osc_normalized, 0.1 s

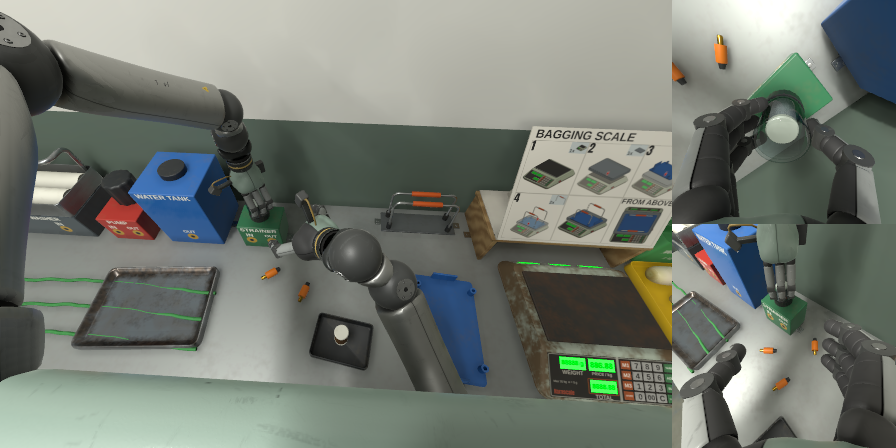R 451 112 1033, 58 54 -62, 68 -73 0, 89, tips 0 -55 145, 23 53 147, 0 52 146, -23 53 147. L 611 263 926, -1 0 -100, 74 67 -1, 51, tips 0 33 145, 23 -26 146, 0 -35 146, -23 -27 146. Base. Head 3 54. Camera 126 5 1515, 59 3 -81, 5 -100 0

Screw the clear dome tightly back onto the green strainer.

[0.000, 0.000, 0.000, 0.000, 0.000, 0.000, -0.44, 0.000, 0.000, 0.000, 0.000, 0.000, 0.000, 0.000, 0.000, 0.000, 0.000, 0.000, 0.000, 0.000, 0.000, 0.000, 0.008, 0.005, -0.262, 0.43, 0.000, 0.000, 0.000, 0.000, 0.000, 0.000, 0.000, 0.000, 0.000, 0.000, 0.000, 0.000, 0.000, 0.000, 0.000, 0.000, 0.000]
